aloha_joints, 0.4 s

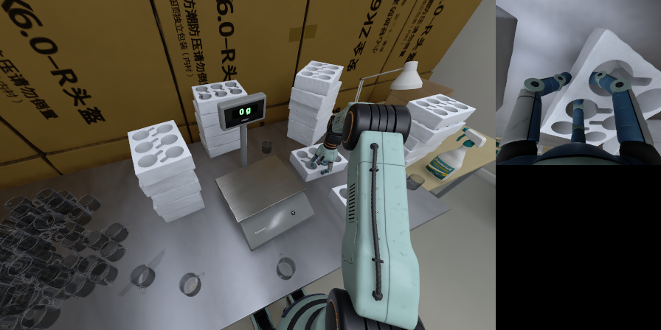R joints 37 50 72 7 52 -39, 471 -375 833, 0 0 -100, 100 -3 0, 27, tips 0 -21 147, 18 11 147, -19 11 147. Torso joints 257. Base. Head -22 47. Camera 48 180 1505, 63 -26 -73, -38 -93 0
[0.646, 0.874, 1.255, 0.118, 0.900, -0.684, 0.19, 0.000, -0.021, 0.147, 0.018, 0.011, 0.147, -0.019, 0.011, 0.147, 0.257, 0.000, 0.000, 0.000, -0.387, 0.820]

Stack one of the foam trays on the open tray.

[0.651, 0.822, 1.255, 0.114, 0.951, -0.682, 0.08, 0.000, -0.010, 0.142, 0.005, 0.003, 0.141, -0.006, 0.003, 0.141, 0.257, 0.000, 0.000, 0.000, -0.386, 0.820]
